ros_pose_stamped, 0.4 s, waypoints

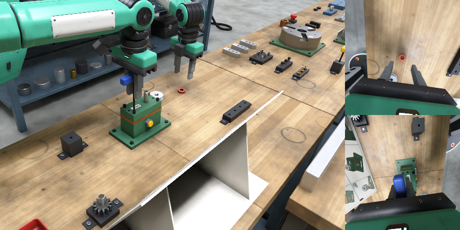R 608 96 165, 0 0 -100, -98 20 0, 17. L 604 419 81, 0 -1 -100, 97 -24 0, 50. Camera 984 -468 580, -34 74 -58, 88 46 7
right_pose: {position: {x: 0.6079, y: 0.0961, z: 0.1649}, orientation: {x: -0.634, y: 0.773, z: 0.000, w: 0.001}}
right_gripper: {position: 0.0174}
left_pose: {position: {x: 0.6045, y: 0.4186, z: 0.0814}, orientation: {x: 0.786, y: 0.618, z: -0.002, w: 0.001}}
left_gripper: {position: 0.0500}

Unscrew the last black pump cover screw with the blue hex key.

right_pose: {position: {x: 0.6080, y: 0.0964, z: 0.1649}, orientation: {x: -0.900, y: 0.435, z: 0.001, w: 0.002}}
right_gripper: {position: 0.0000}
left_pose: {position: {x: 0.6044, y: 0.4184, z: 0.0816}, orientation: {x: 0.786, y: 0.618, z: -0.002, w: 0.000}}
